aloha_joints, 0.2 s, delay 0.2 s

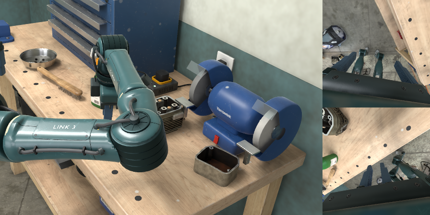R joints 36 101 -23 122 -74 84 -82, 344 -391 179, 17 11 -98, -93 -32 -20, 23. L joints 111 13 -90 90 110 -95 78, 417 -8 228, 0 0 -100, 0 -100 0, 110. Torso joints 398. Camera -474 -622 725, 85 9 -52, 15 -99 7
[1.936, 0.229, -1.563, 1.572, 1.927, -1.658, 1.362, 1.00, 0.622, 1.768, -0.401, 2.136, -1.297, 1.469, -1.426, 0.21, 0.398]

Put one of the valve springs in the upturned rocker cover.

[1.937, 0.230, -1.562, 1.573, 1.929, -1.660, 1.361, 1.00, 0.869, 1.283, -0.454, 1.849, -1.644, 1.939, -0.970, 0.21, 0.397]
